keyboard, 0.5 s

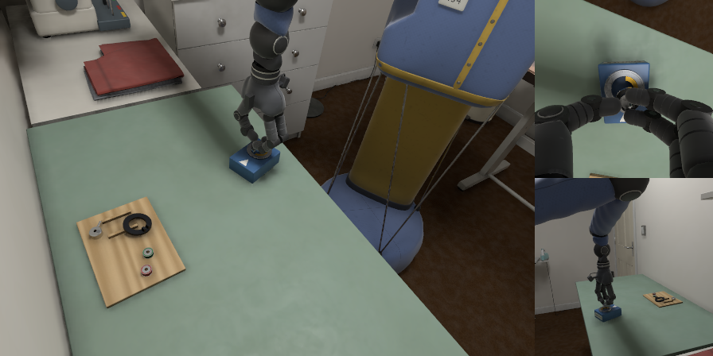R 34 560 653, 0 100 -2, 72 -1 -69, 3, tips 0 -15 159, 15 11 161, -15 11 160. Camera 1433, 8 72 69, 99 -10 0

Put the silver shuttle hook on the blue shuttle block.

> d5 f5 w8 q3 x3
